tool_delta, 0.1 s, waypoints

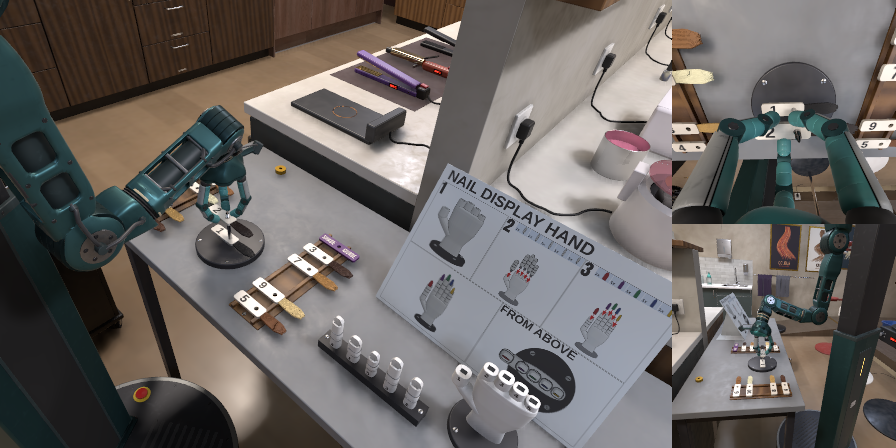R -188 617 732, 0 100 0, 30 0 -95, 22, tips 0 -15 153, 13 8 153, -24 14 153. Base. Camera 701, 5 66 75, 100 -8 0

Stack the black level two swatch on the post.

R500500539501500497485t500503499i498499499m517489492 B500500499
